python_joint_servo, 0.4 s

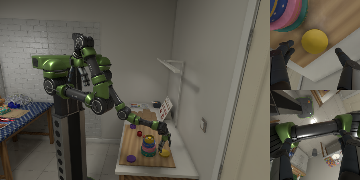R joints -3 77 129 -2 114 2, 271 -206 1519, 0 0 -100, 100 0 0, 126, tips 0 -75 146, 12 74 147, -12 74 147. L joints 10 29 58 -37 -69 -111, 653 385 876, 1 0 -100, 33 95 0, 112, tips 0 65 146, 12 -64 147, -12 -65 147. Torso joints 727. Base. Camera 1042 -834 1742, -49 83 -27, 85 52 4
right.servo_j([-0.057, 1.337, 2.259, -0.040, 1.991, 0.028])
right.gripper.move(0.126)
right.move_thumb(0.000, -0.075, 0.146)
right.move_index(0.012, 0.074, 0.147)
right.move_middle(-0.012, 0.074, 0.147)
left.servo_j([0.177, 0.504, 1.008, -0.642, -1.198, -1.934])
left.gripper.move(0.112)
left.move_thumb(0.000, 0.065, 0.146)
left.move_index(0.012, -0.064, 0.147)
left.move_middle(-0.012, -0.065, 0.147)
torso.move(0.727)
base.move(0.000, 0.000, 0.000)

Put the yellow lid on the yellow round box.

left.servo_j([0.178, 0.507, 0.988, -0.643, -1.179, -1.932])
left.gripper.move(0.113)
left.move_thumb(0.000, 0.065, 0.145)
left.move_index(0.012, -0.065, 0.147)
